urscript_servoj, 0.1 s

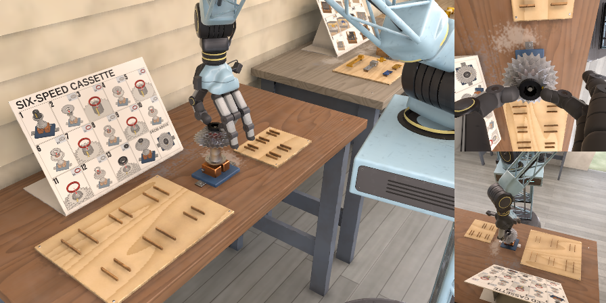R joints -60 51 -71 124 63 56 146, 580 53 145, 0 1 -100, -97 26 0, 34, tips 0 -30 158, 30 98 174, 0 27 160, -30 98 174. Torso joints 549. Camera 20 995 693, 42 -76 -50, -87 -49 0
servoj([-1.0482, 0.8921, -1.2443, 2.1706, 1.1039, 0.9784, 2.5398])
rq_move(199)
set_thumb([0.000, -0.030, 0.158])
set_index([0.030, 0.098, 0.174])
set_middle([0.000, 0.027, 0.160])
set_ring([-0.030, 0.098, 0.174])
set_torso([0.549])

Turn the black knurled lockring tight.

servoj([-1.0466, 0.8930, -1.2426, 2.1710, 1.1049, 0.9776, 2.5363])
rq_move(173)
set_thumb([0.000, -0.038, 0.158])
set_index([0.030, 0.111, 0.167])
set_middle([0.000, 0.037, 0.160])
set_ring([-0.030, 0.111, 0.167])
